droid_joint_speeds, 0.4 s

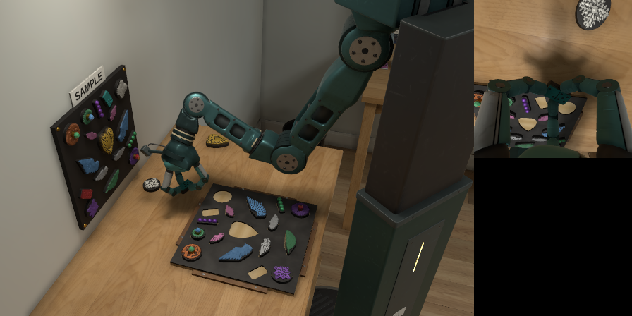R joints -42 18 102 37 -99 126, 340 324 58, 0 0 -100, 32 -95 0, 26, tips 0 -19 135, 19 11 137, -19 11 136. Torso joints 670. Base. Camera -556 720 906, 67 -42 -61, -54 -84 0

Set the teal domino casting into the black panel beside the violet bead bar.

[-0.37, -0.56, 0.69, -0.87, 0.49, 1.31, 0.93, 0.000, 0.000, 0.000, 0.000, 0.000, 0.000, 0.000, 0.000, 0.000, 0.000, 0.000, 0.000, 0.000]
